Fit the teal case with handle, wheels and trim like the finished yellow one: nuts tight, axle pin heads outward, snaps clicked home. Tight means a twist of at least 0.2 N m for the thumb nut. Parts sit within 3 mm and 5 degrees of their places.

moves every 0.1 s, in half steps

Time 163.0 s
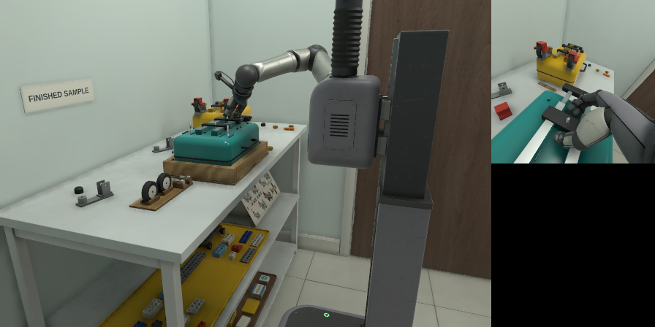C518 R483557566446584510533510594042t512512604i520566605m505567605r491534558e562509578

R478460508499466492500r500500497
R465472516501440486500
R459482523501416482500r500500499
R465488526504402480500
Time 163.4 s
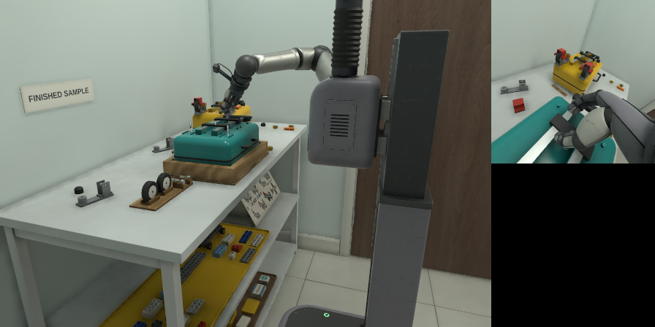C518 R478552568451587495506509599043t512511604i520567605m505567605r491534556e566510579

R479490529507396481500
R493492527511392482500
R509492528515392482500
R525496531519392485500
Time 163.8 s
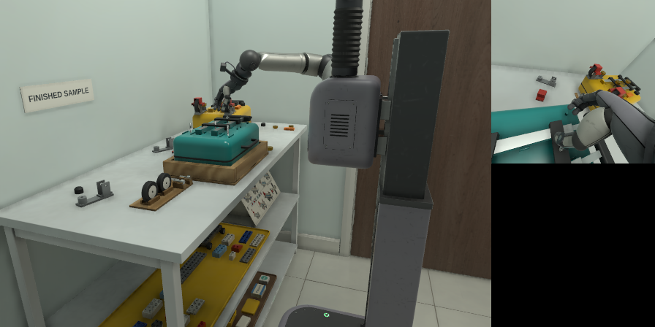C518 R477551571468592477456508589043t512511604i520567605m505567605r491534556e575518581

R541500532521392487500
R557504535522392492500
R571508537523392494500
R582508539523392496500
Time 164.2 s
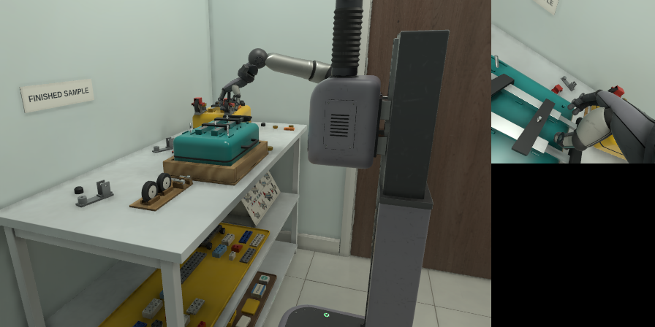C518 R486552578493597476409504542043t512511604i520567605m505567605r491534556e583528582

R594508541524392500500
R604508543524392504500
R612516543523394508500
R618526542523398510500
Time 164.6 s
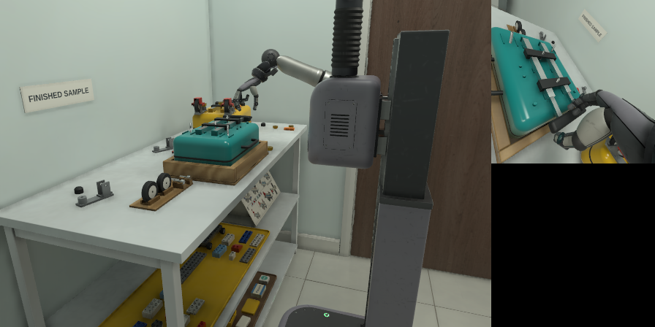C518 R500553585503599486400501490043t512511604i520567605m505567605r491534556e590538580

R612540534519410509500
R595552527515426509500e532550481
R570558519511446506500
R545556512508466503500
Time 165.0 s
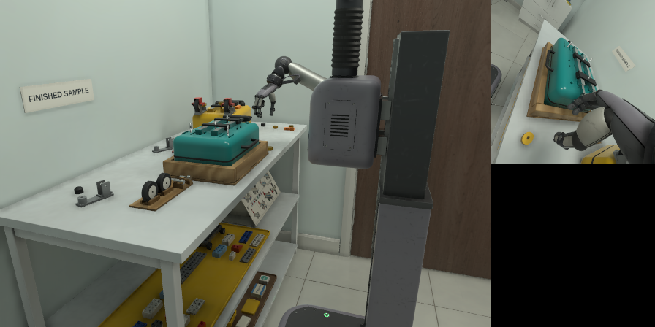C518 R518560591500600497417499445043t512511604i520567605m505567605r491534556e596548577

R525562507504480501500
R512580502
R504588499
R500584498
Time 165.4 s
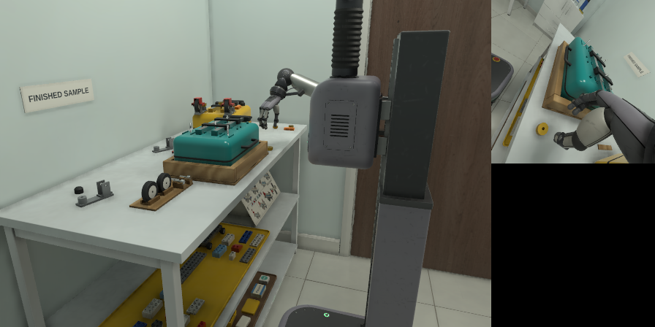C518 R522573592500600499424499435043t512511604i520567605m505567605r491534556e599552575

R500564498
hold
hold
hold
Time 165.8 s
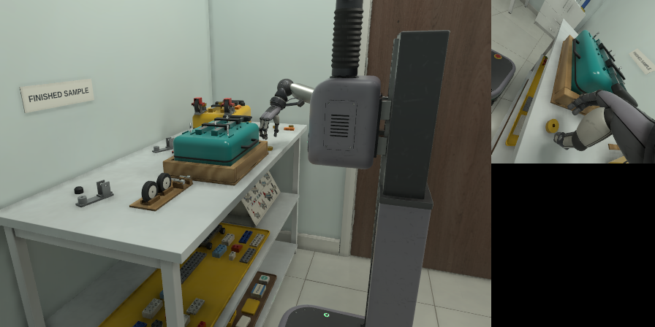C518 R523582592500600499424500435043t512511604i520567605m505567605r491534556e600554573

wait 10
R498500500
hold
hold
hold
R496524499
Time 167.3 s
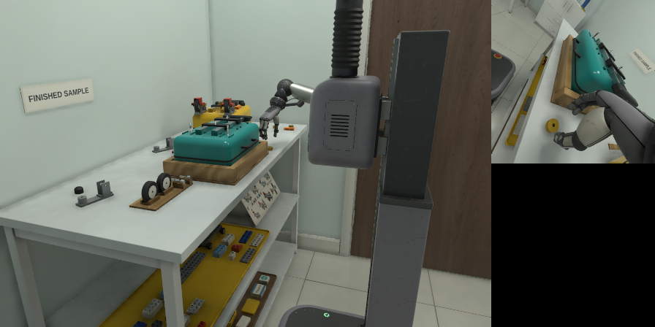C518 R522582593500600500424500435043t512511604i520567605m505567605r491534556e600554574

R494550499t500504500i500496500m500496500
R494566499t500505500i500495500m500495500e501514494
R496564499t500505500i500495500m500495500
R498544498t500504500i500495500m500495500
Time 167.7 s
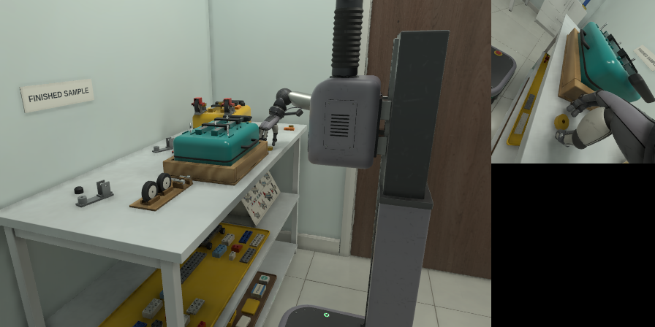C518 R522592593500600499424500435033t513516604i520562605m505562605r491534556e600556573

Rt500504500i500495500m500495500
Rt500504500i500494500m500495500
Rt500504500i500494500m500495500
Rt500504500i500494500m500495500
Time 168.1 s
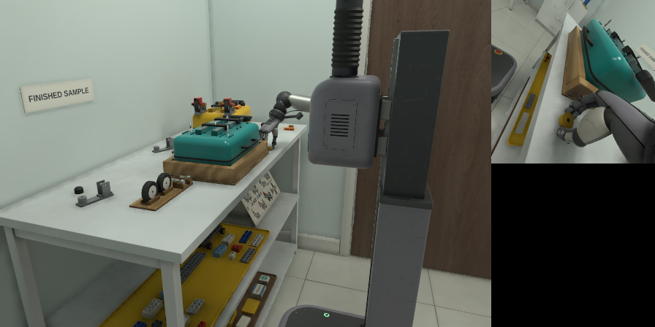C518 R522594593500600500424500435024t513520604i520556606m505556605r491534556e600556573

Rt500504500i500494500m500495500
Rt500499500i500499500m500495500
Rt500499500m500495500
Rt500503499i499497499m500500499
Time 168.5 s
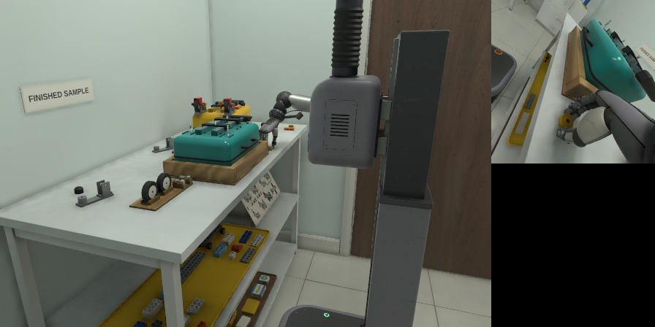C518 R522594593500600500424500435020t512519605i520553606m505551606r491534556e600556573

Rt501510498i499494499m500499499r500500499
Rt501513497i499493498m500498498r500500497
Rt501511498m500497499
Rr500500498
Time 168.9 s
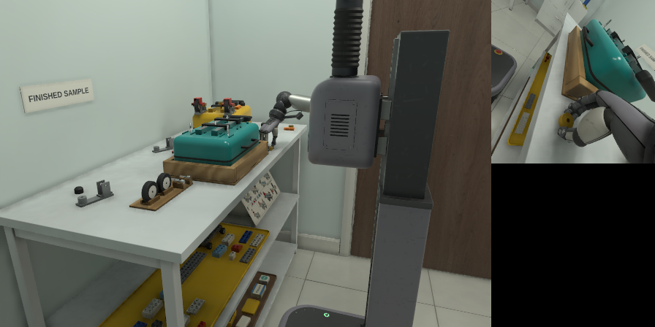C518 R522594593500600500424500435018t512521604i520552606m505551605r491534553e600556573

Rm500497499r500500498
Rr500500498
hold
Rt502510498r500500498
hold
R498494498t502511498i499493498m500496499r500501498
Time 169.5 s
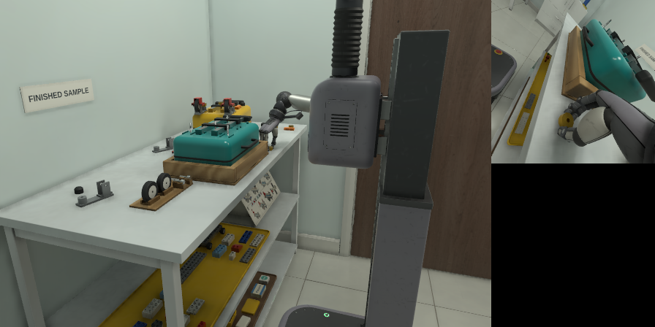C518 R522594593500600500424500435018t512522605i520553606m505551605r491534550e600556573

R498472500
R498442500
R498414498t502511497r500501498
R499400496
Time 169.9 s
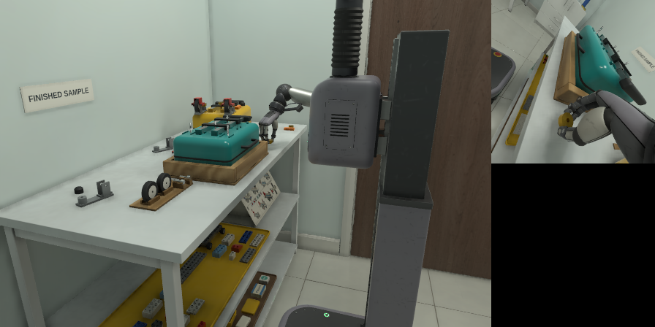C518 R522584593500600500424500435018t512522605i521553606m505551605r491535548e600555573

R496410491t502512497i498492498
R488426488t502513497m499495498r500501499
R474430473i498491497
R462424461
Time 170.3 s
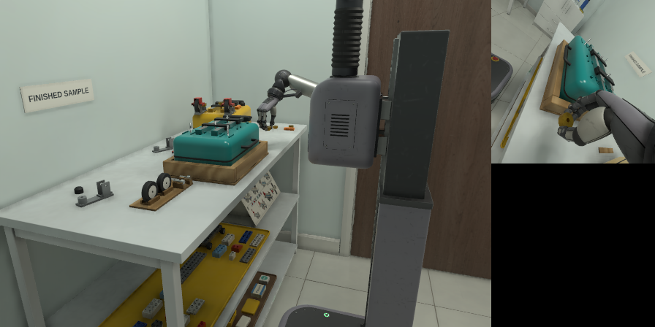C518 R519571590500600500424500435017t513522605i520553606m505551605r491536547e598550576

R456426453
R456434453t502514496
R458446454
R456454451
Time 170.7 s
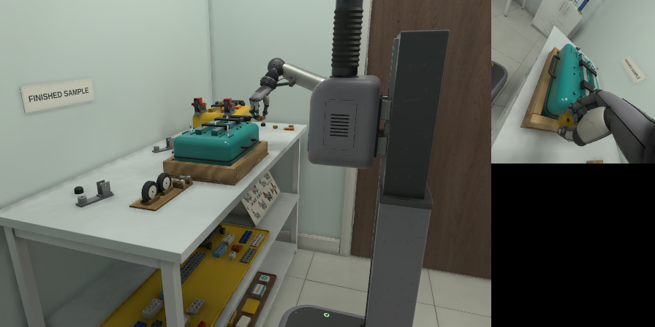C518 R512561583500600500424500435017t513522604i520553606m505551605r491536547e594544579

R441452434
R420450414
R403454397
R394462387
